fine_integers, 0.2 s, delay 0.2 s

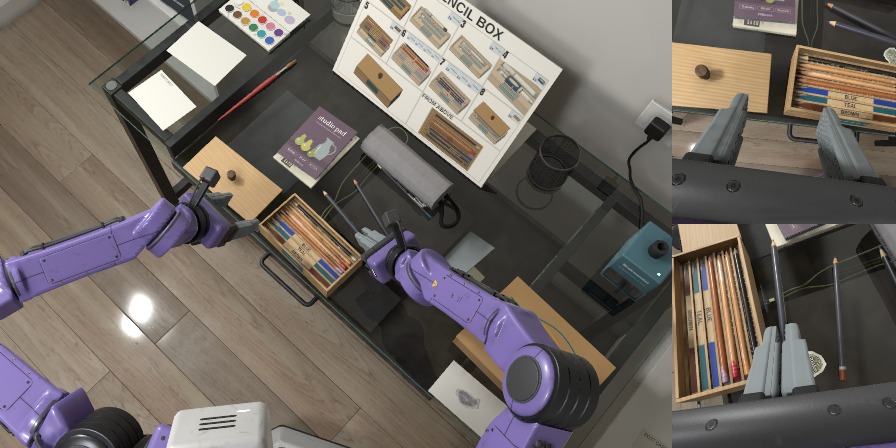R 571 4 822, 42 61 -67, 83 -56 0, 6. L 524 238 879, 57 -30 -76, -46 -89 1, 63. Base. Camera 98 -81 2058, 36 11 -93, 31 -95 1
57141,379,82243,-22725,-12001,-10135,604,52392,23752,87897,27222,-6640,9937,6331,0,0,0

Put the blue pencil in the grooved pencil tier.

50755,5754,82999,-21893,-13276,-9362,39,52385,23752,87892,27224,-6641,9942,6331,7,0,-3
